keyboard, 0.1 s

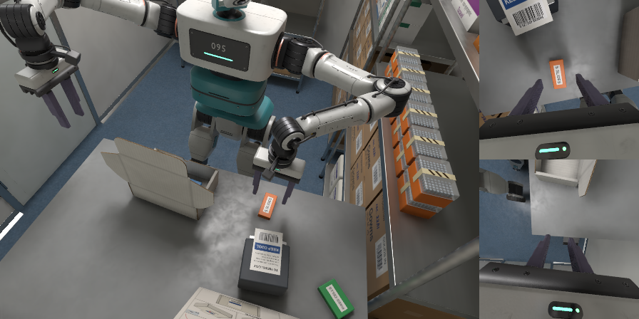R -420 549 582, 0 100 0, -34 0 -94, 43. L 144 711 462, 0 100 0, -94 0 34, 81. Base. Camera 786, 6 77 64, 100 -7 0

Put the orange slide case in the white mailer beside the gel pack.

L> f16 s1 x18
